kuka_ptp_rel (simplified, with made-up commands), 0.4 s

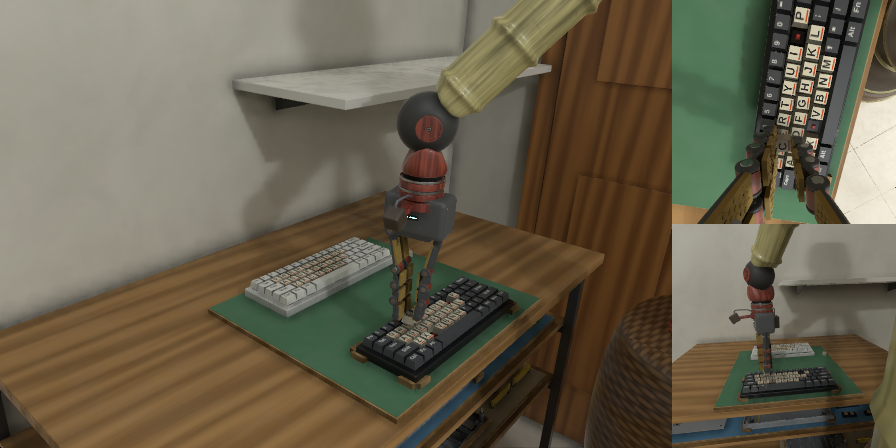R joints -47 0 35 102 0 42 114, 359 351 78, 1 1 -100, -92 -38 -1, 14. Torso joints 95. Camera -173 912 512, 73 -57 -37, -61 -79 2

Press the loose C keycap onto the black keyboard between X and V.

PTP_REL {A1 -0.69, A2 -2.76, A3 1.14, A4 3.81, A5 -0.39, A6 -1.90, A7 10.48}
GRIP(11.0)
